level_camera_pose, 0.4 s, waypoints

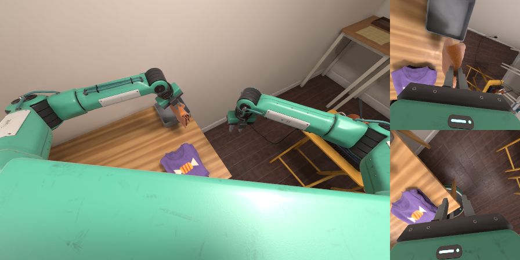R 195 637 371, -1 100 0, 100 1 3, 34. L -87 593 480, 27 94 21, 77 -34 54, 9. Base. Head 6 60. Camera 856, 0 87 50, 100 0 0
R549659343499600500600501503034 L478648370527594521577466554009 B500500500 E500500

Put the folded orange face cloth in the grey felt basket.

R548659343500600500600500503034 L478648370527594521577465554004 B500500481
